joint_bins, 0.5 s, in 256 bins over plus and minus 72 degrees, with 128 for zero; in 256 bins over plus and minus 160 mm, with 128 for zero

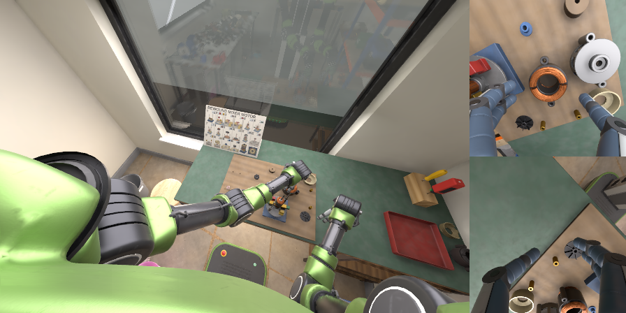R joints 20 -5 104 -17 -65 -153, 454 -388 108, -3 2 -100, -71 71 3, 58, tips 0 -21 145, 12 48 147, -12 61 146. L joints -41 33 53 -10 -48 -164, 574 -188 113, -2 1 -100, 87 -49 -2, 98, tips 0 58 145, 12 -57 147, -12 -57 147. Torso joints 802. Base. Camera 103 19 947, 54 17 -82, 29 -96 0

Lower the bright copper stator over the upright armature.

128 128 128 128 128 128 117 128 128 128 128 128 128 128 128 128 128 128 128 128 129 128 198 128 128 128 128 128 128 128 128 128 128 128 128 128
